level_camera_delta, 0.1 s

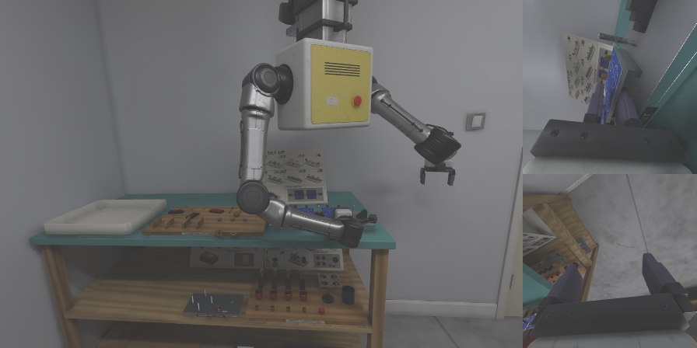R 781 290 1085, -1 100 0, 93 1 -37, 94. L 281 358 897, 9 5 99, 0 100 -5, 21. Base. Camera 1228, -1 20 98, 100 4 0

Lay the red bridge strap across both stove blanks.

R500500500500500500500 L498500474500500500500 B500500500
